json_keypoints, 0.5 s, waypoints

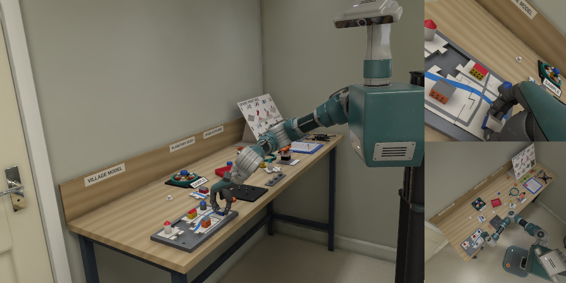R 534 -54 32, 2 0 -100, 88 -47 2, 16, tips 15 31 124, 24 62 125, 6 62 125, -10 43 56, -22 41 51. Base. Camera 368 1094 582, 15 -96 -25, -99 -14 -7
{"arm": {"points": [530.9, -53.4, 151.7, 517.8, -45.4, 31.3, 549.3, -62.3, 32.1], "thumb": [15.3, 31.1, 123.7], "index": [23.6, 61.6, 125.2], "middle": [6.5, 62.1, 124.9], "ring": [-9.9, 43.3, 55.7], "little": [-21.8, 41.4, 51.0]}, "base": [0.0, 0.0, 0.000]}

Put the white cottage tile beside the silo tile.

{"arm": {"points": [530.3, -53.1, 149.3, 514.3, -43.6, 28.9, 551.7, -63.6, 29.8], "thumb": [15.4, 28.2, 123.9], "index": [23.9, 64.7, 125.4], "middle": [6.4, 65.3, 125.1], "ring": [-10.1, 43.6, 55.4], "little": [-21.1, 40.6, 51.8]}}
